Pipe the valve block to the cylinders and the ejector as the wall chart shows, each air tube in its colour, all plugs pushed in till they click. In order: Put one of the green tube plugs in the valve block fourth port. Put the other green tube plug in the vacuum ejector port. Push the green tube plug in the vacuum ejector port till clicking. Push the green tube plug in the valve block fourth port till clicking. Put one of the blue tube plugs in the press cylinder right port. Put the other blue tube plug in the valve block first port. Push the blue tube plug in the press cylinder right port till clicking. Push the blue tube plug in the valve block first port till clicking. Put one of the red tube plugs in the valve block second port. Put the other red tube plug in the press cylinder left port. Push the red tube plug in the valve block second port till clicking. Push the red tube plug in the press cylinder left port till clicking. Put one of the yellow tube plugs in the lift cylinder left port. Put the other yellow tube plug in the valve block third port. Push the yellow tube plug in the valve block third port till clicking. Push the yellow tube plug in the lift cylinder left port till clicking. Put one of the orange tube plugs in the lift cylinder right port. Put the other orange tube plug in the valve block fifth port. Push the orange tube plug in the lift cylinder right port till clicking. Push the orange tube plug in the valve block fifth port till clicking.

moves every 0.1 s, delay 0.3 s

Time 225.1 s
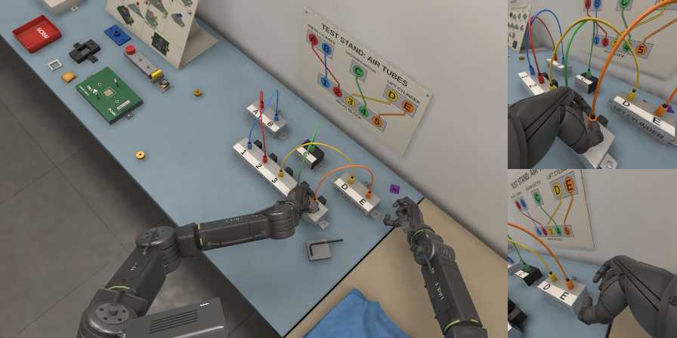C559 R588789388439564546560500580016t514519590i514559591m505537562r492534555l482533550e595738278 L540796398568572511523494403003t515472590i515450591m505462554r491464548l482465543e442766351

L500498500
L499496500e501496503
L499494500e501495504
L499493499
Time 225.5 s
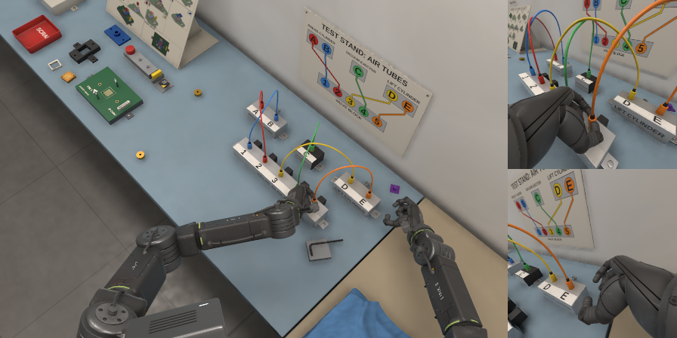C559 R588789388439564546560500580016t514519590i514559591m505537562r492534555l482533550e595738278 L540796398567573511522494403003t515472590i515450591m505462554r491464548l481465544e442765351

L499494499
hold
L499497500
hold
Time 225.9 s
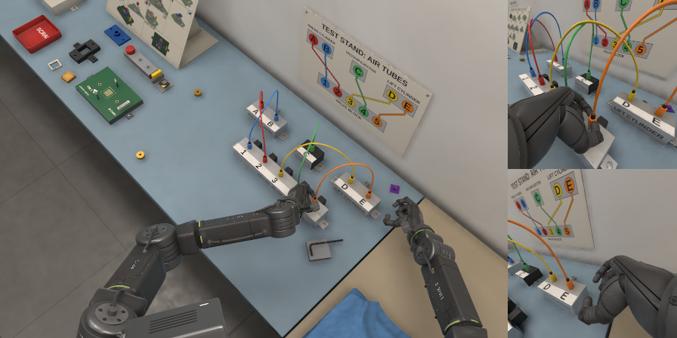C559 R588789388439564546560500580016t514519590i514559591m505537562r492534555l482533550e595738278 L540795398567573511523494403003t515472590i516451591m505462554r491465548l481465544e442764352

hold
hold
L499501499503500499500
L499503499506500499500
